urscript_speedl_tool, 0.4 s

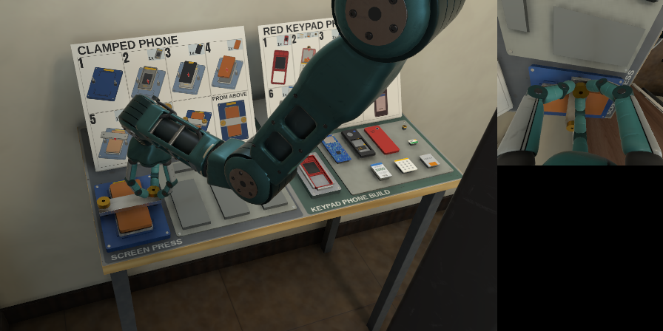R -160 772 762, -1 100 -8, 1 -8 -100, 22, tips 0 -18 153, 18 10 152, -17 10 153. Base. Camera 818, 4 67 74, 100 -7 0

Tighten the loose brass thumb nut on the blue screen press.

speedl(in_tool([0.009, 0.003, 0.000, -0.01, -0.16, 2.22]), a=5)
rq_move(243)
set_thumb([0.000, 0.008, -0.004])
set_index([-0.009, -0.005, -0.005])
set_middle([0.009, -0.006, -0.007])
set_base([0.000, 0.000, 0.000])
